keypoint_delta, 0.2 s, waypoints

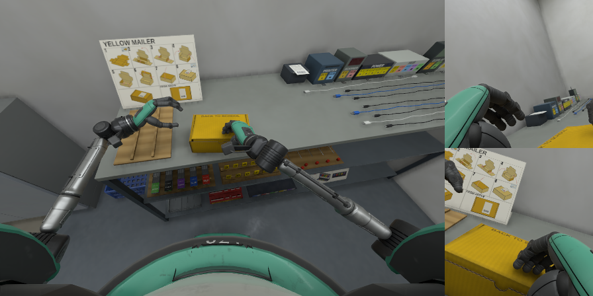R 14 416 347, -43 85 31, -4 -36 93, 48, tips 15 14 124, 21 75 125, 4 80 125, -13 85 122, -27 88 109. L -166 365 412, 84 49 24, -32 79 -51, 45, tips 15 -17 124, 21 -77 126, 4 -77 125, -12 -77 121, -27 -79 109. Base. Head 0 50. Camera 1360, 0 80 60, 100 0 0

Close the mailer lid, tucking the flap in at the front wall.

R492509500511510472508505510t500491500i500511500m500511500r500511499l500505498 L500500500501497503499504498t500500500i500500500m500500500r500500500l500500500 B500500500 E501500
